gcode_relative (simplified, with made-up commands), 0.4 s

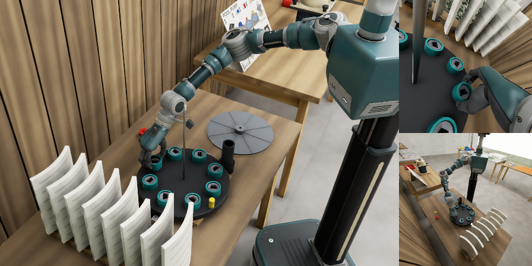R 630 -174 771, 0 2 -100, 84 55 2, 44, tips 15 16 124, 24 75 125, 7 76 125, -10 43 56, -22 42 51. Base. Camera 754 883 1801, -20 -74 -64, -97 22 4

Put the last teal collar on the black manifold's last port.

G91 G1 X-0.1 Y-0.2 Z-7.7 A0.0 B0.0 C0.0 S29.3
